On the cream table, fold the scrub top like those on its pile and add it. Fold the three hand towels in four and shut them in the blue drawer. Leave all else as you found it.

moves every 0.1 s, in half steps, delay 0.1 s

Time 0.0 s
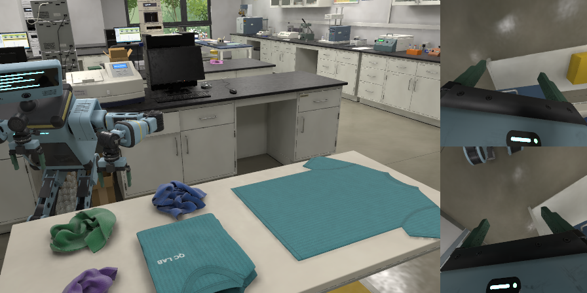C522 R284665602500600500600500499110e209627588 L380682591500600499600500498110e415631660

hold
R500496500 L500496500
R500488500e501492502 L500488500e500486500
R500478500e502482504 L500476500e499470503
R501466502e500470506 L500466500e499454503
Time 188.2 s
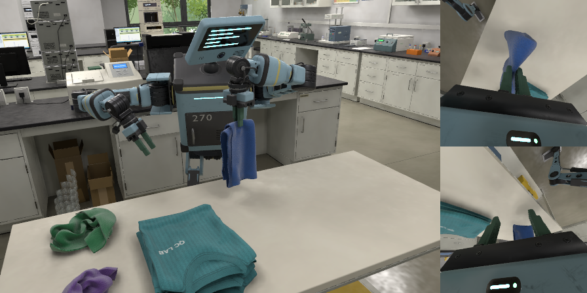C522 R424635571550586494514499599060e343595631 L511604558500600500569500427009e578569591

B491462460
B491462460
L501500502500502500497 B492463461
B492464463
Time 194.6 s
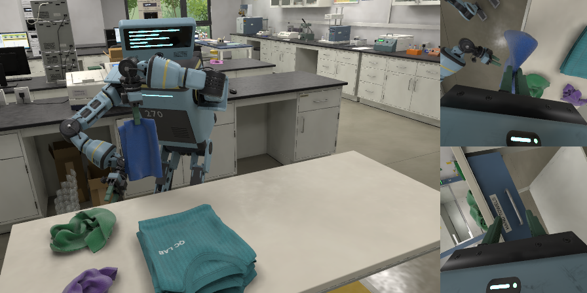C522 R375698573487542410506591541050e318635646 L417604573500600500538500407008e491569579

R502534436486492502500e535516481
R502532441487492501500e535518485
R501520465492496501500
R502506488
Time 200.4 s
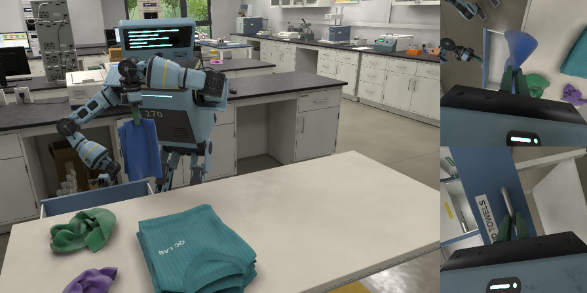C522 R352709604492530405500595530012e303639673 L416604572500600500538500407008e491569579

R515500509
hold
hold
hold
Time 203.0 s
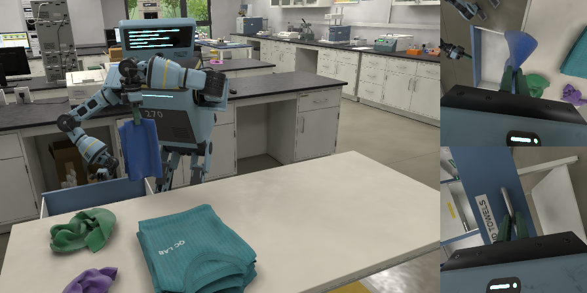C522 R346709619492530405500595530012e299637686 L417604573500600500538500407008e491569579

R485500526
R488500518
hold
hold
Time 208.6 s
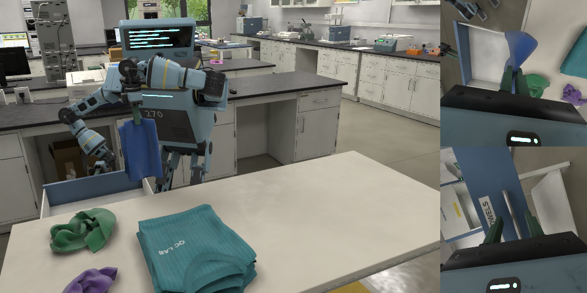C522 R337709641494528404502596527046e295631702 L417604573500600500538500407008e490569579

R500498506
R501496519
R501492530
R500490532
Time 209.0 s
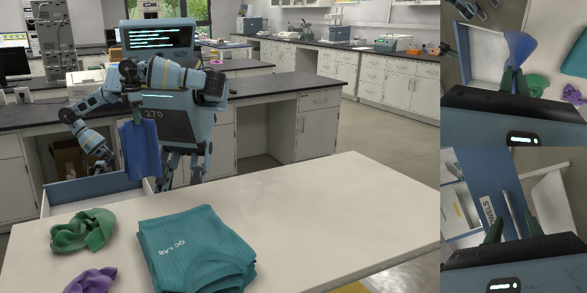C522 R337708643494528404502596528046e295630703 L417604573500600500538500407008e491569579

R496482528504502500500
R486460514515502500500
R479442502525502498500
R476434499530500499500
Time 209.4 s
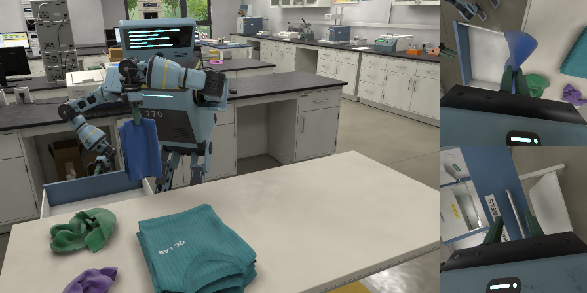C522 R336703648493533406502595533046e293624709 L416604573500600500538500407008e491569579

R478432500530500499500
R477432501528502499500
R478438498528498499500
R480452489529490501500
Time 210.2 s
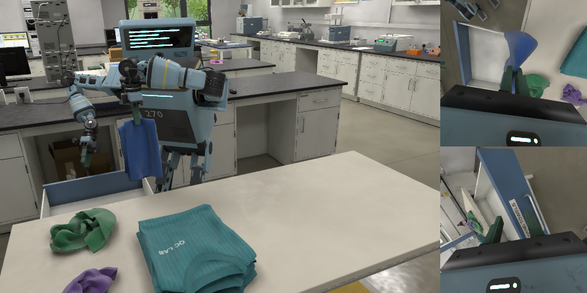C522 R326680645499568427497573568046e295590732 L417604573500600500538500407008e490569579

R485474485520486502500
R485476485520486502500
R484476483519486505500
R484474483521486504500
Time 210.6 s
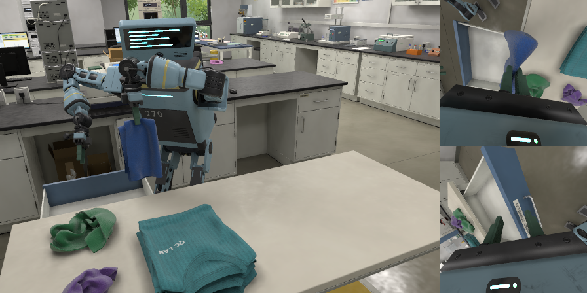C522 R323675642505579439488562578046e295582729 L417604573500600500538500407008e490569579

R484472483520486502500
R483470481521484504500
R483470481523484503500e503448449
R481466480525482503500e506444446
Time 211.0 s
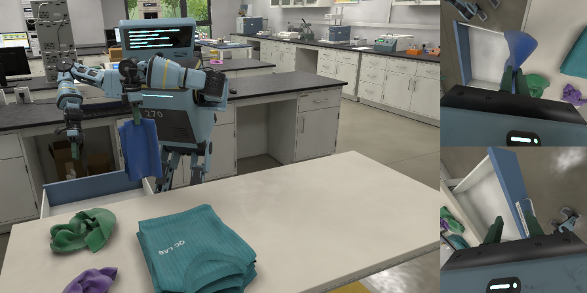C522 R319669638508588452478548585046e294572721 L417604573500600500538500407008e490569579

R483464475525484503500e507452439
R491468456521492504500e500472433
R496474439519502503500e498486421
R495474426517508504500e504484410
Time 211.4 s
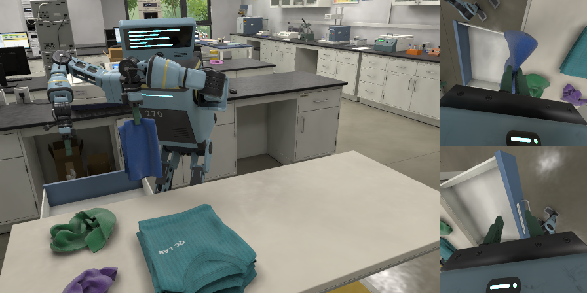C522 R315662632510595470468532589046e295563708 L417604573500600500538500407008e490569579

R496474424517510504500e512478404
R498474423517510504500e522472402
R498472423517508504500
R496472424518508506500
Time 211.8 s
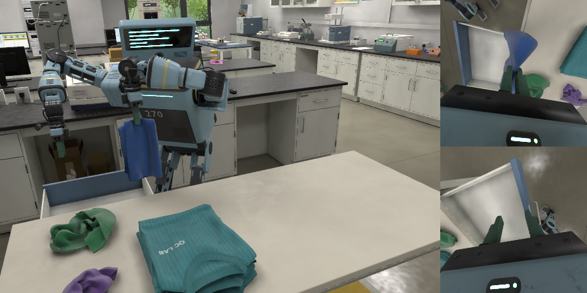C522 R314656616505598483474518595046e297558687 L416604573500600500538500407008e490569579

R496474424516508506500
R497474425515508505500e521514424
R496474428515508505500e515528431
R496484454510506502500e509522455
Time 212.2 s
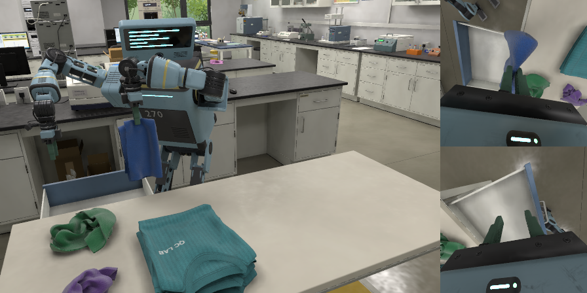C522 R313650599501600495479505598046e303557668 L417604573500600500538500407008e490569579

R500494485e504508483
R500498500e500500500
hold
hold
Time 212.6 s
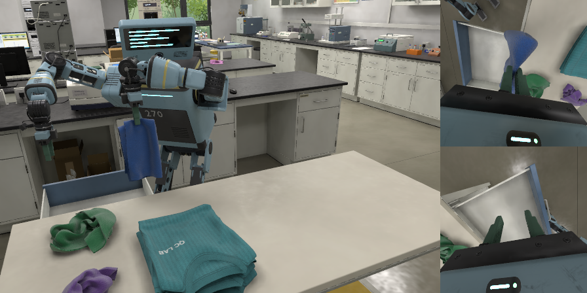C522 R312648593500600500482500598046e304559662 L417604573500600500538500407008e491569579

hold
L484514502497502499500
L466528507495502498500
L458536509492502497500
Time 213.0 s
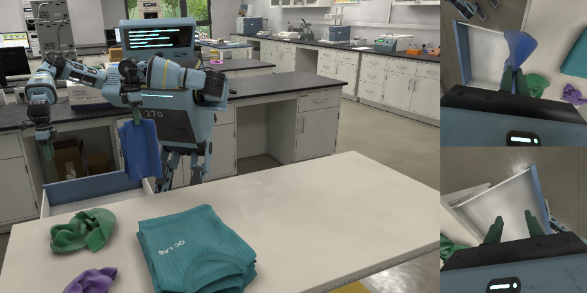C522 R312648593500600500482500598046e304559662 L415605573500600499537499407008e489569579

L459534506492502497500
L461534505493502499500
L464536506493500499500
L480544504492500497500
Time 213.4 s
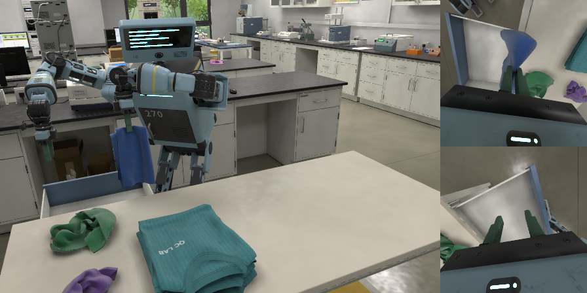C522 R312648593500600500482500598046e304559662 L406613574502600494537494407008e481572579

L494554500492502497500
L501558497492502497500e500518496
L501558497492500497500e498518494
L501558497492500497500e498520496
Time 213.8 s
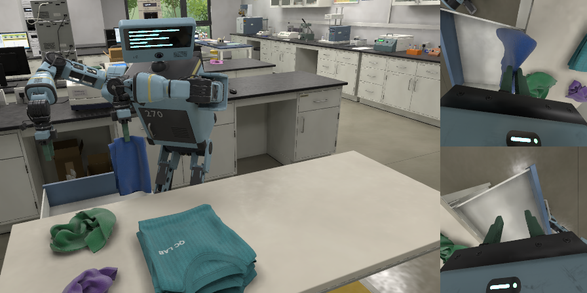C522 R312648593500600500482500598046e304559662 L404624575505599489536488408008e478576578

L502558499493502499500e494522496
L502558499492500497500e494524496
L502558499492500497500e492524497
L501558497492500497500e490524498
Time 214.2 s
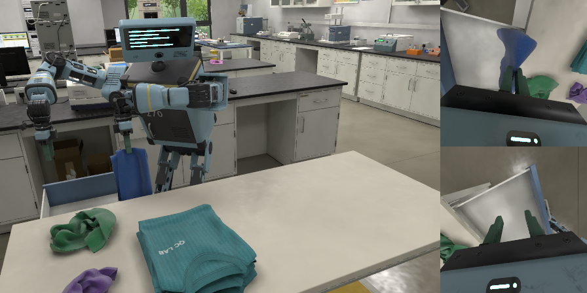C522 R312648593500600500482500598046e304559662 L404637574507598483536482408008e477581577

L501556497490500498500e493520499
L502558499492500497500
L501554497493500499500
L501534497
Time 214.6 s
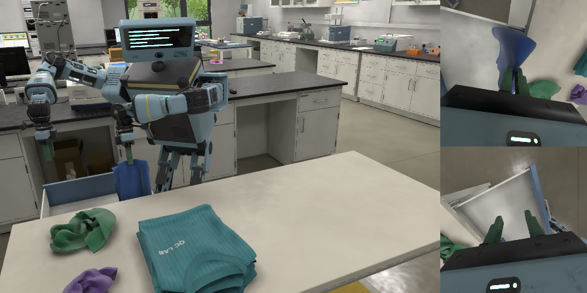C522 R312648593500600500482500598046e304559662 L404650574509597478536476410008e475586577

L500510500497502499500
hold
hold
L499500498498498501500
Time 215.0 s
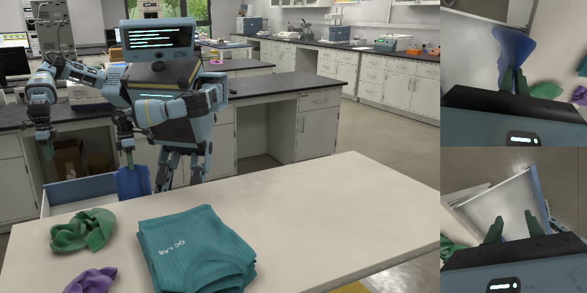C522 R312648593500600500482500598046e304559662 L404654573509597476535474410008e474588576

hold
hold
L500498500499500498500
hold
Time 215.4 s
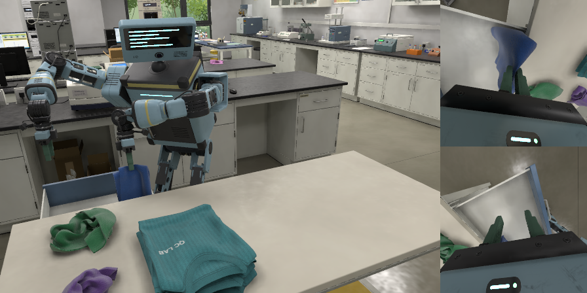C522 R312648593500600500482500598046e304559662 L404654573509597476536474410008e474589576

hold
hold
hold
hold
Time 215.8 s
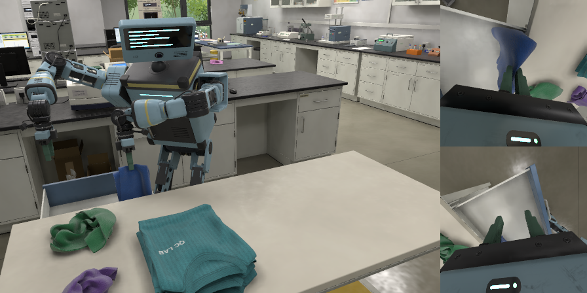C522 R312648593500600500482500598046e304559662 L404654573510597476536474410008e474588577

hold
hold
hold
hold
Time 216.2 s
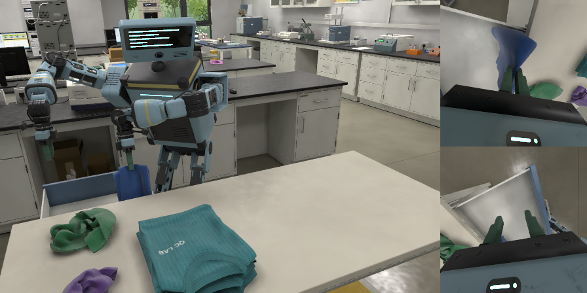C522 R312648593500600500482500598046e304559662 L404654573510597476536474410008e474588577

hold
hold
hold
hold
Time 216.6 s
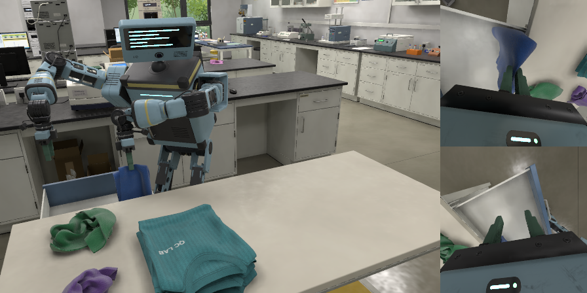C522 R312648593500600500482500598046e304559662 L404654573510597476536474410008e474588577

hold
hold
hold
hold
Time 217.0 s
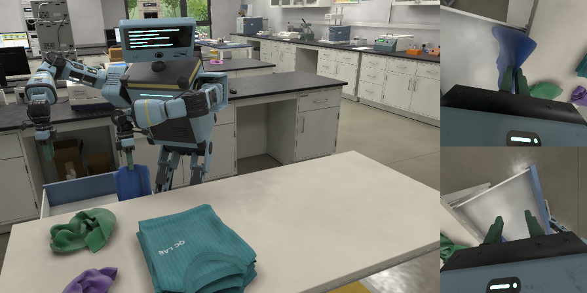C522 R312648593500600500482500598046e304559662 L404654573510597476536474410008e474588577

hold
hold
hold
hold
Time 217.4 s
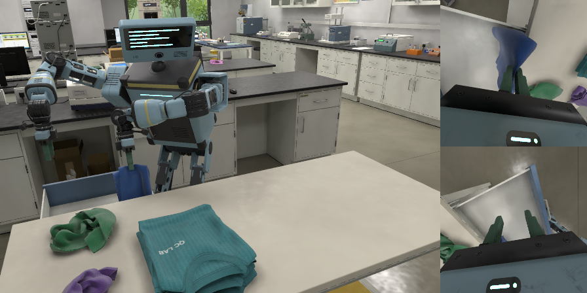C522 R312648593500600500482500598046e304559662 L404654573510597476536474410008e474588577

hold
L501502502
L496508512497500499500
L492516523495500498500
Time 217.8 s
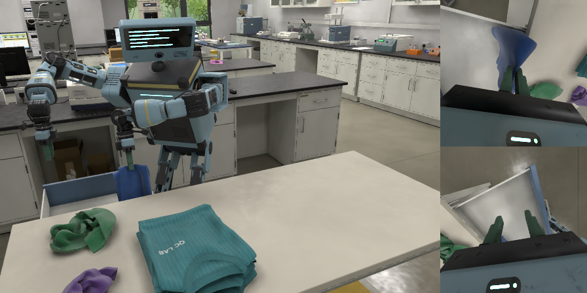C522 R312648593500600500482500598046e304559662 L404654573510597476536474410008e474589577

L487520527492500497500
L488520529492500497500
L490520528495500498500
L490522528495500498500
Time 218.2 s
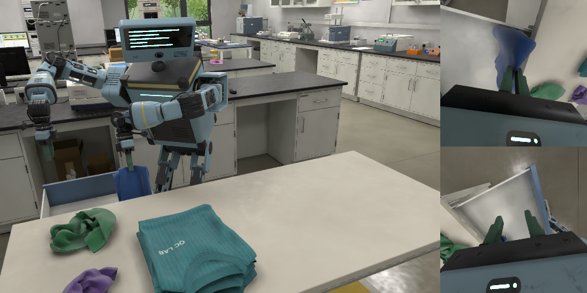C522 R312648593500600500482500598046e304559662 L402658579511595472535470411008e469590578

L490522528493500499500
L488520529493500499500
L488524529e475508508
L488530529e473512509
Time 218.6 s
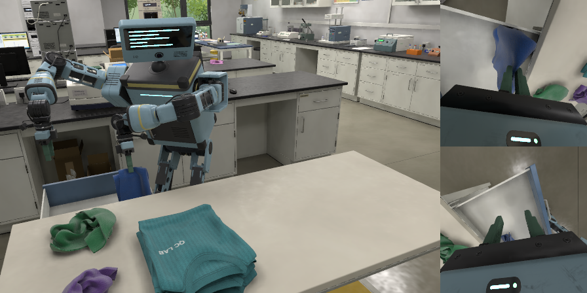C522 R312648593500600500482500598046e304559662 L400663585512594468535466413008e464593579

L488532529e475518508
L488532529e475520508
L488530529
L489532531
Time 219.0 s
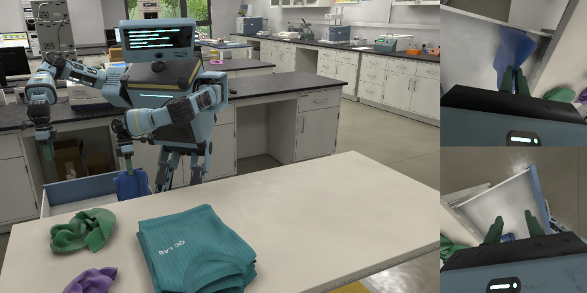C522 R312648593500600500482500598046e304560662 L397670591512594468535466413008e458596581

L489532531
L488532529
L488532529
L486532530
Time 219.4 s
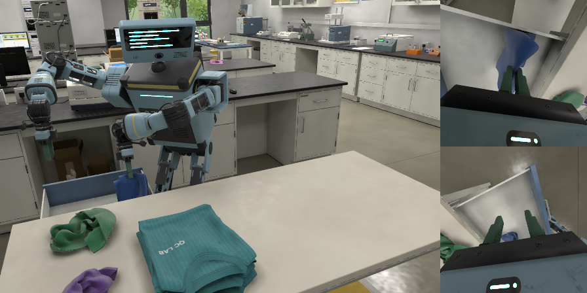C522 R312648593500600500482500598046e304560662 L395677598512594468535466413008e453601583

L489534531502500499500
L490534528503500501500
L490534528503500503500
L488534529505500502500
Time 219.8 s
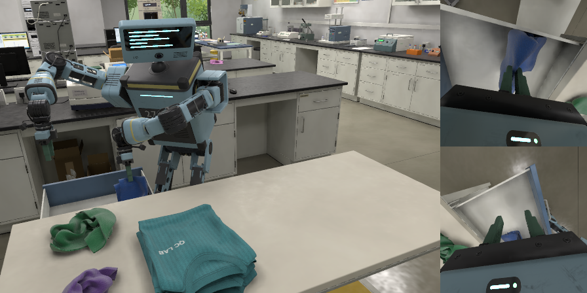C522 R312648593500600500482500598046e304560662 L392685604512594469535467412008e449607586

L488536529505500502500e486520514
L489536526505500502500
L489536526505500502500
L488536529505500502500
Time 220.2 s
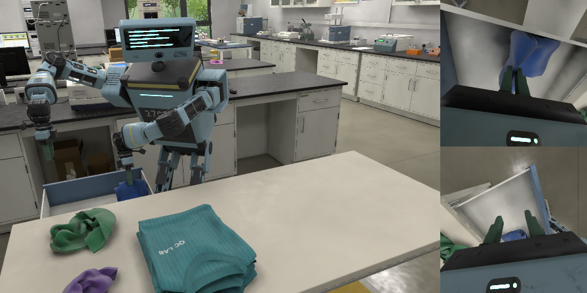C522 R312648593500600500482500598046e304559662 L390692610511596473536471411008e446612589

L488534529505500502500
L490534528505502502500
L492532523506500504500
L492526516509500505500
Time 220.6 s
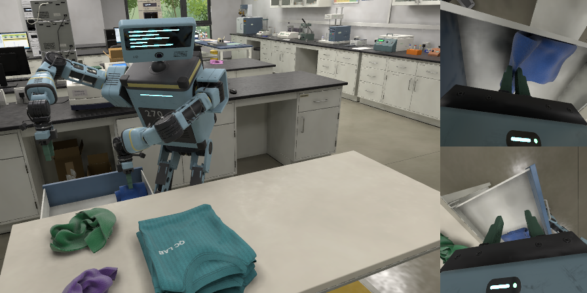C522 R312648593500600500482500598046e304559662 L387699615510597477536475410008e444619593

L494524516510500504500
L495524513510500504500
L495524515510500504500
L495522513508500503500
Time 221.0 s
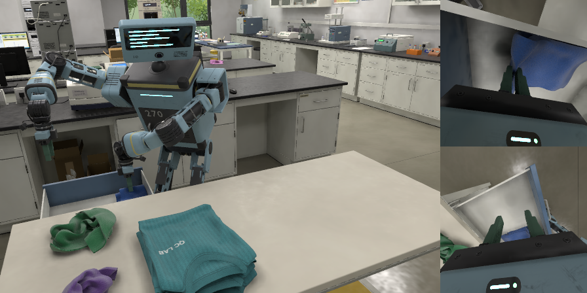C522 R312648593500600500482500598046e304559662 L386706620507598483537482409008e444623594

L495514509505500502500
Le497498499
hold
hold
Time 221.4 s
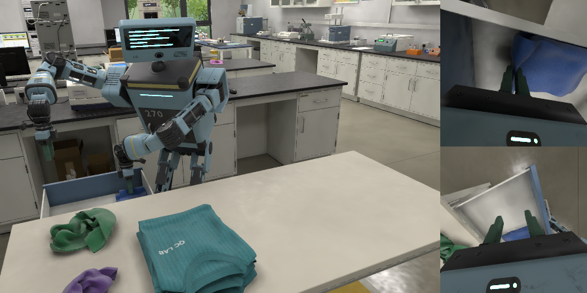C522 R312648593500600500482500598046e304559662 L385709621505599487537485408008e444625595

L506482489
L512464476498500501500
L513458469497500499500
L512458471497500497500
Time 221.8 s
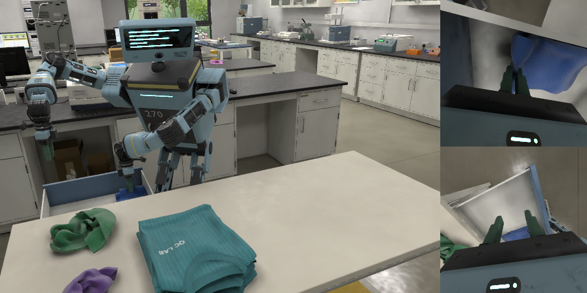C522 R312648593500600500482500598046e304559662 L386705619505599486537485408008e446622592

L511458469497500497500
L512458471497500497500
L511458469495500498500e511464485
L513456469e513462484
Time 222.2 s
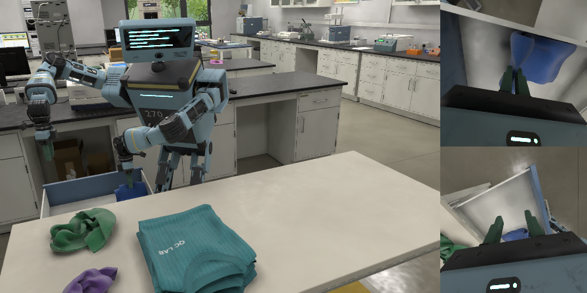C522 R312648593500600500482500598046e304559662 L389696612507598483536482409008e449616588

L515450463497500499500
L517442456
L518436454
L519436453
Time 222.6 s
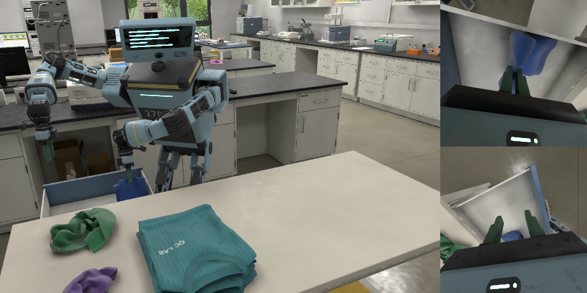C522 R312648593500600500482500598046e304559662 L392685604507598481536480409008e454608584

L519436453
L518436454e532454484
L518434454
L519434453
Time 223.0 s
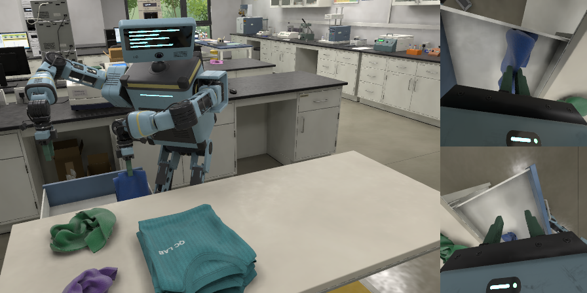C522 R312648593500600500482500598046e304559662 L396671594507598481536480409008e462599580

L519434453
L518438454
L518438454
L517434456e525460498
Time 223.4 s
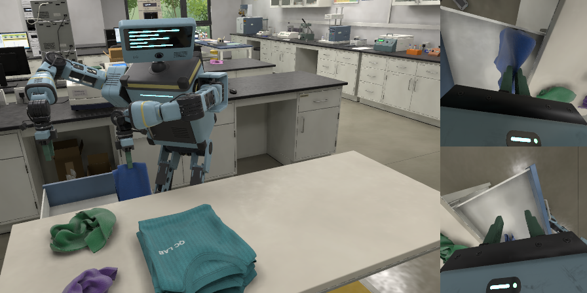C522 R312648593500600500482500598046e304559662 L400656584507598481536480409008e470591577

L512430467502500499500e520460501
L505426481503500501500e512458504
L504424488503500501500e510462504
L504422488503500501500e509464505
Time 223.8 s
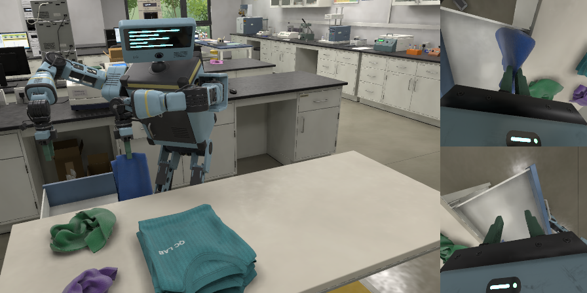C522 R312648593500600500482500598046e304560662 L402641577507598483536481409008e475583577

L502424488504500500500
L502424488504500500500
L502422490505500502500
L505428485
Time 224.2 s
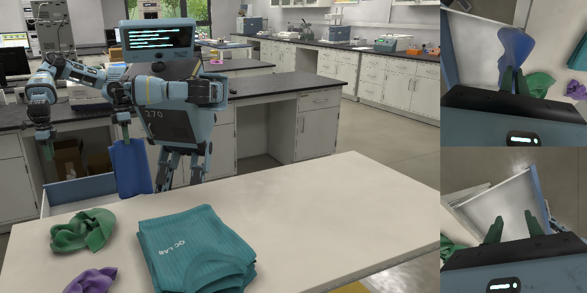C522 R312648593500600500482500598046e304559662 L403624575506599485536484408008e476575578

L514460466
L521492446
L525508435497500499500e520504496
L525510435e516500498
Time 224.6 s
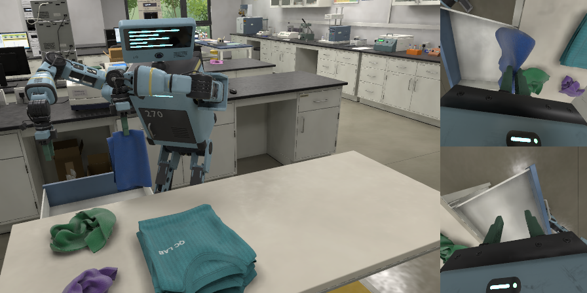C522 R312648594500600500482500598046e304560662 L406615568505599487537486408008e479572579

L525506435497500499500
L526508437497500499500
L526508437496500500500
L525508435496500500500
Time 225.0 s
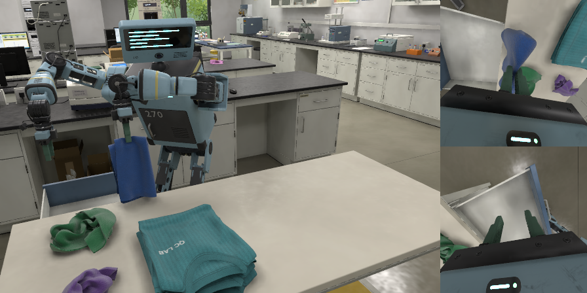C522 R312648593500600500482500598046e304560663 L411617554506599485536484408008e482573578

L525506435497500497500
L525508435497500497500
L523508436
L522510443496500500500
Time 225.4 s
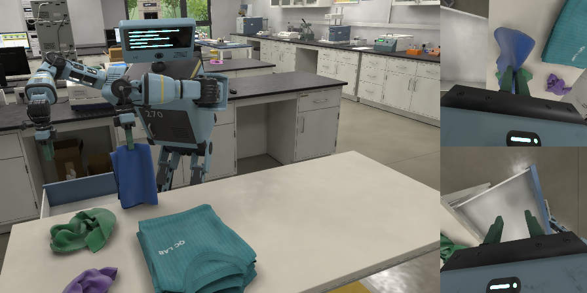C522 R312648593500600500482500598046e304560662 L417618540507598483536481409008e483576577

L511518474493500499500
L500526504492500497500e506502500
L491530521490500496500
L490530524490500496500
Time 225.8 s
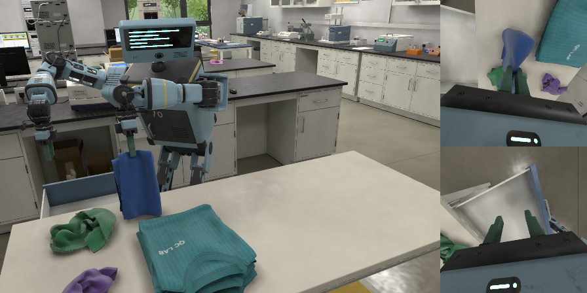C522 R312648593500600500482500598046e304559662 L419622533508597479536478409008e484578577

L492534523491500495500
L491530521490500498500
L489520526492500497500
L489510531495500498500
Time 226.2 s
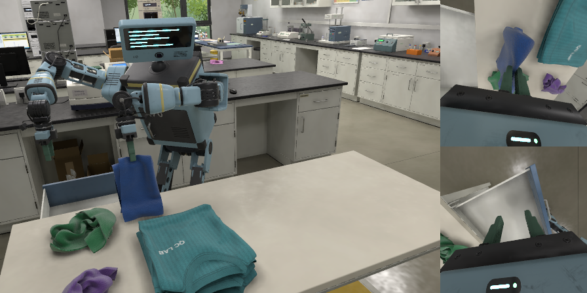C522 R312648593500600500482500598046e304559662 L417629538511595472535470411008e484579576

L486506534495500498500
L487506536
L486504534497500499500
L486504534497500497500e488492503
